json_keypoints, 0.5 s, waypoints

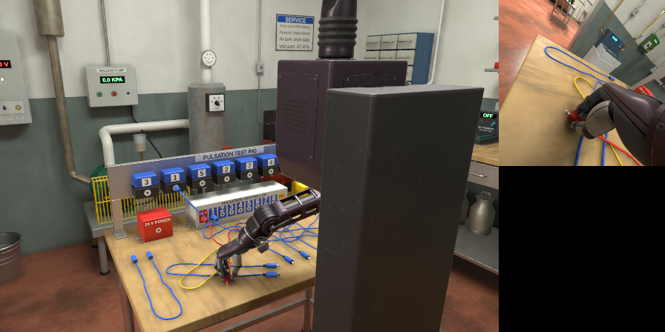R 340 78 833, 0 9 -100, 52 85 7, 8, tips 14 25 105, 19 47 106, 3 46 106, -11 42 102, -23 41 92. Base. Camera -451 455 1414, 83 -47 -28, -49 -87 0
{"arm": {"points": [339.9, 67.1, 952.8, 332.3, 65.5, 832.2, 347.1, 89.8, 834.3], "thumb": [13.6, 25.2, 104.6], "index": [18.5, 46.5, 106.2], "middle": [2.6, 46.1, 105.9], "ring": [-10.8, 42.0, 102.2], "little": [-23.2, 41.4, 92.2]}, "base": [0.0, 0.0, 0.000]}

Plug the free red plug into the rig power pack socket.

{"arm": {"points": [339.7, 67.1, 955.9, 334.2, 69.2, 835.6, 344.6, 86.3, 837.1], "thumb": [14.2, 46.8, 97.8], "index": [16.9, 33.3, 101.4], "middle": [3.7, 38.4, 103.2], "ring": [-10.1, 39.5, 101.2], "little": [-22.6, 39.3, 91.9]}, "base": [-0.1, 0.0, 0.000]}
